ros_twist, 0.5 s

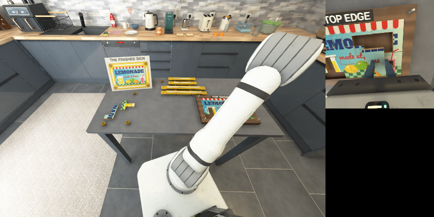R 280 -493 61, 0 0 -100, -32 -95 0, 28. Base. Head -18 50. Camera -3 126 595, 61 -20 -77, -31 -95 0

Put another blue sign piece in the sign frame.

twist: {linear: {x: 0.010, y: -0.004, z: -0.008}, angular: {x: 0.00, y: 0.00, z: 0.00}}
gripper: {position: 0.000}
cmd_vel: {linear: {x: 0.000, y: 0.000}, angular: {z: 0.000}}
head: {pan: 0.00, tilt: 0.00}
